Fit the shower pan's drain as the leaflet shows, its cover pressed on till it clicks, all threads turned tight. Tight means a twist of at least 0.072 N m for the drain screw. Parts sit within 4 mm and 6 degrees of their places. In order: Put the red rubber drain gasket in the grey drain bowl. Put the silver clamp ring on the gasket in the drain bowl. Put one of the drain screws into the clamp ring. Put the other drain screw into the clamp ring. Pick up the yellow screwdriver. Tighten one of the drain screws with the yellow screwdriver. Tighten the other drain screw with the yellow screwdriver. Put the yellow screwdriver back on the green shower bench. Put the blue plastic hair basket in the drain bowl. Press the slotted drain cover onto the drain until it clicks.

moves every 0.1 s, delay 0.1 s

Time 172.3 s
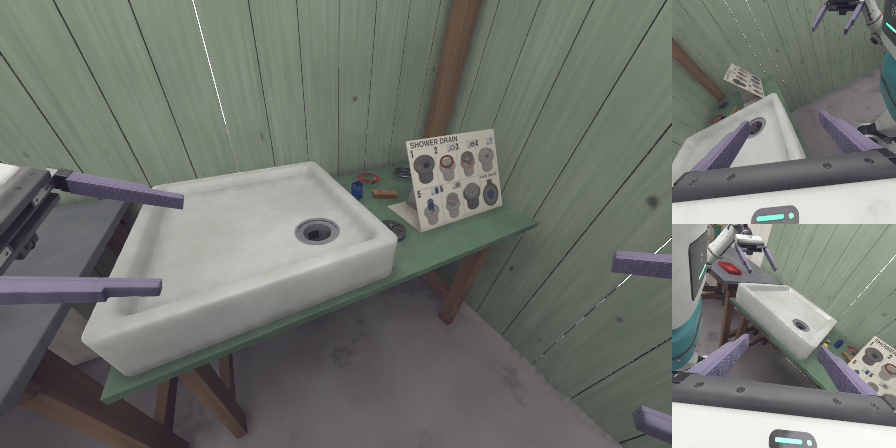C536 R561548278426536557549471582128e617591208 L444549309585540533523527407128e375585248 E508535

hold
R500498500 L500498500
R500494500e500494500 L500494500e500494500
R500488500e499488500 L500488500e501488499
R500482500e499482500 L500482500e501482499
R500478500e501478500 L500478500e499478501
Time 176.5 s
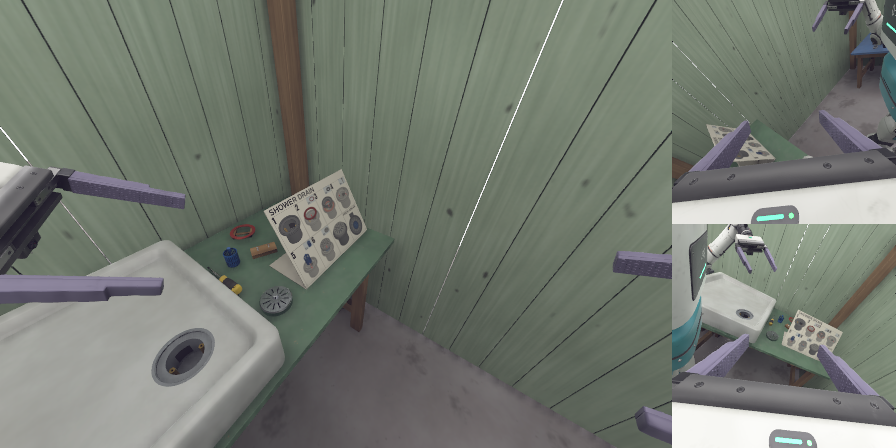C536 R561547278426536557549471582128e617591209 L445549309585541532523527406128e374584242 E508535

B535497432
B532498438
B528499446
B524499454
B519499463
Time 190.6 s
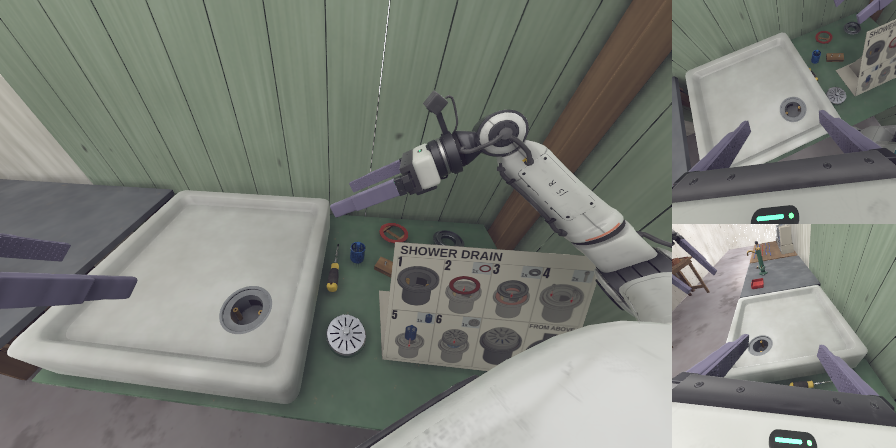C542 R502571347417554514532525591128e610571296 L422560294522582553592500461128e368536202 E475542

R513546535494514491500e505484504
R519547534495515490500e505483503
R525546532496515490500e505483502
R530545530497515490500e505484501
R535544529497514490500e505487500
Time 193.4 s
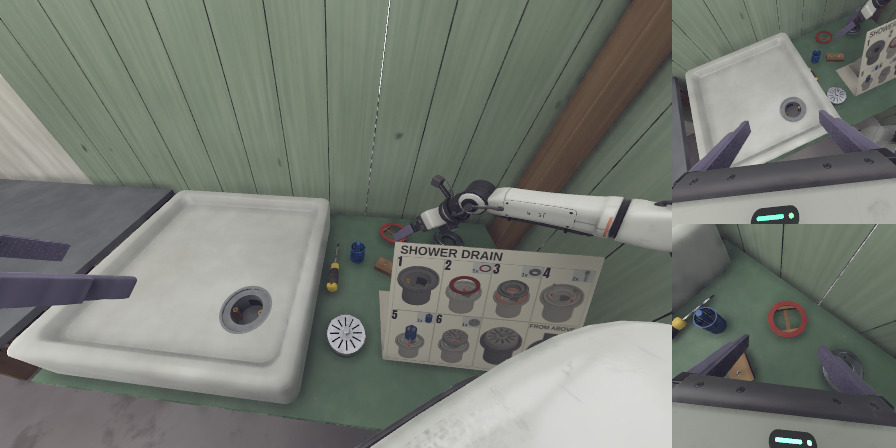C542 R563632385479586547591500541128e618549296 L422560294522582553592500461128e368536202 E475542

R486505511497500499460
R477508517495500498460
R471511522494500497460
R468511525494500497460
R469511524494500497460
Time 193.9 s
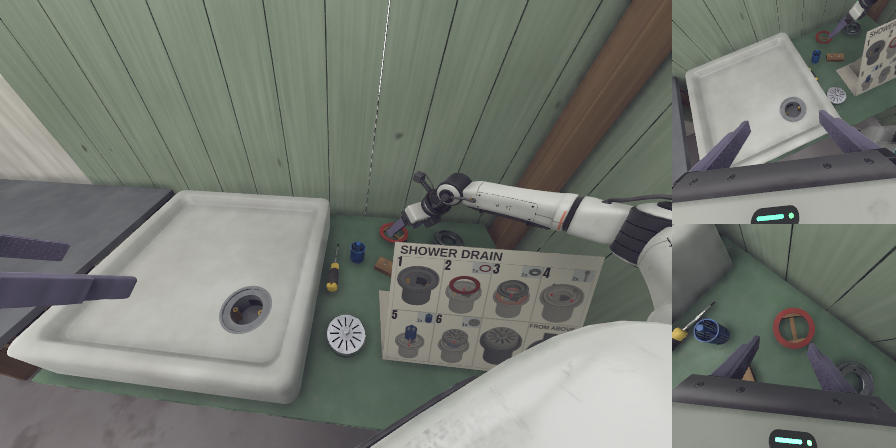C542 R553635393481589541591500541082e608557305 L422560294522582553592500461128e368536202 E475542

R476508518495500498473
R485505511497500498500
R494502505
hold
R500500500
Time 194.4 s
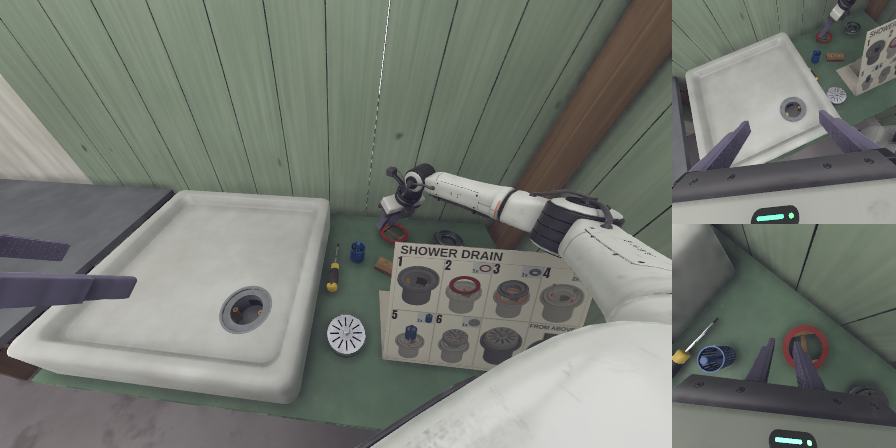C542 R542639401485593533591500541034e591562316 L422560294522582553592500461128e368536202 E475542

R500501500
hold
hold
hold
R501508502
R501517504
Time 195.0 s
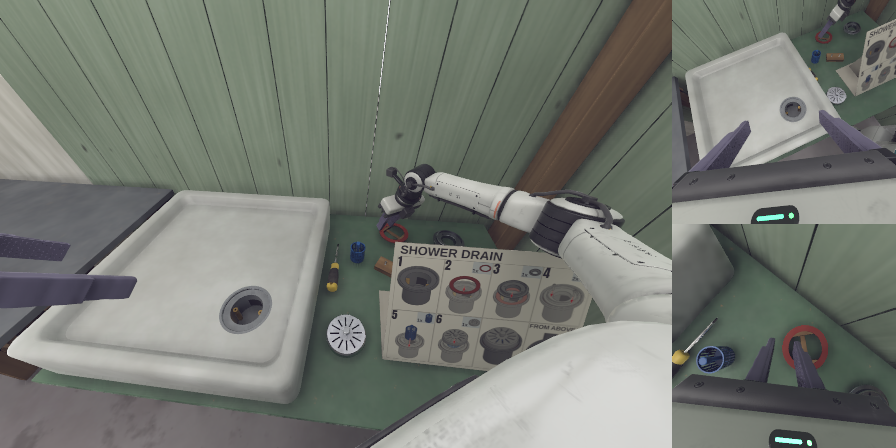C542 R542639401485593534591500541034e591562315 L422560294522582553592500461128e368536202 E475542

R501524505
R502526505
R501521503
R500514502
R500508501
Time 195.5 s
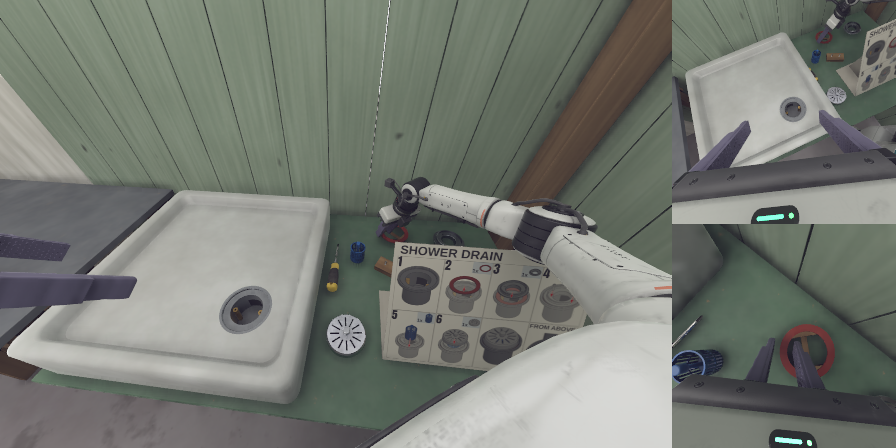C542 R543652403485593534591500541034e585568316 L422560294522582553592500461128e368536202 E475542

hold
hold
hold
R501499500500500500475
hold
R500500500
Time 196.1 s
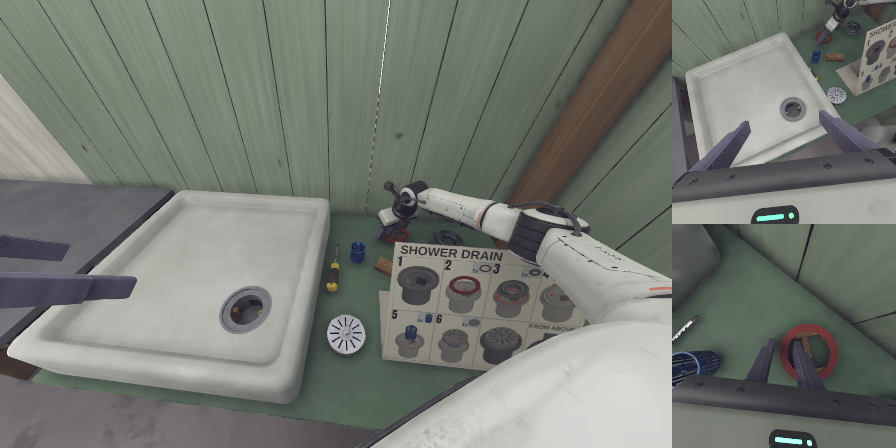C542 R543653403485593534591500541034e585568316 L422560294522582553592500461128e368536202 E475542

hold
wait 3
R500500500500500500496
hold
hold
R499491500 L496498494501499500500
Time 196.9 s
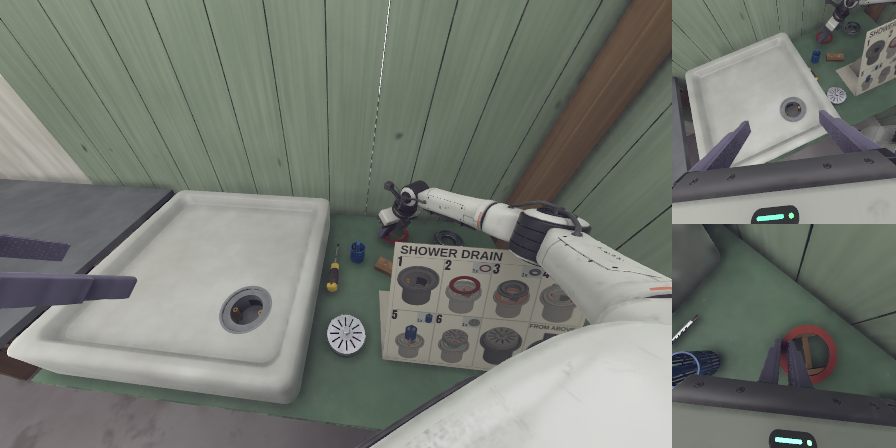C542 R543653403485593534591500541013e585568316 L422560294522582553592500461128e368536202 E475542

R497482498 L492496487501497500500
R487474493500498500500 L491495484501496500500
R476471488499497500500 L492496486501496500500
R465472484499496501500e501488504 L495498492
R460475480499495501500
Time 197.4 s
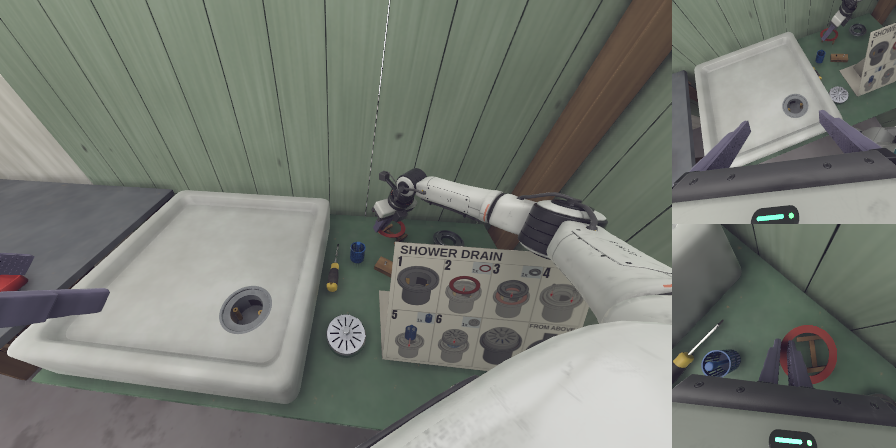C542 R535641400483593533590500544013e588564317 L418558288519581555594501466128e368536194 E475542

R458476479499495501500
R458476479499495501500
R457475480500495501500
R457476479500495500500
R458477478499495500500
